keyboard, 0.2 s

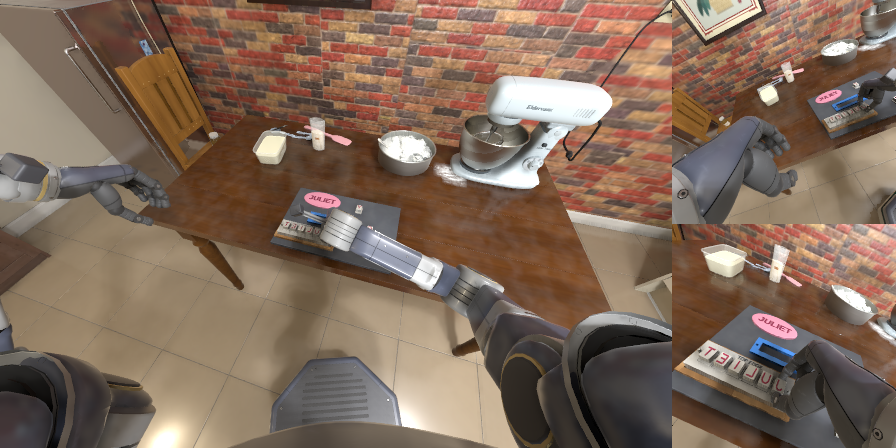R -31 552 397, -29 95 9, 28 0 96, 11, tips 15 27 124, 15 61 126, 7 46 63, -10 43 55, -22 42 51. L -366 341 299, 26 97 -2, -20 3 -98, 30, tips 15 -24 124, 21 -69 125, 4 -69 125, -12 -70 122, -28 -72 109. Base. Camera 602, 0 79 61, 100 0 0

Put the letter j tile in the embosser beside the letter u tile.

R> r6 z4 thumb 0 -3 0 index -1 4 0
